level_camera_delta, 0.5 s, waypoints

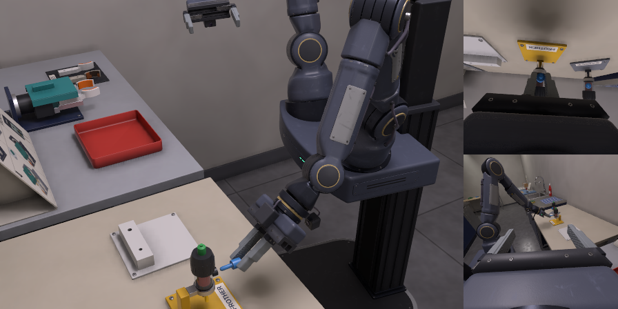R -56 445 1334, 19 14 -97, -98 6 -18, 110. L 0 698 740, -70 61 -37, 46 0 -89, 16. Camera 791, -1 53 85, 100 2 0

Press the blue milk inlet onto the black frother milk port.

R500500500500500500500 L485501493500500500484
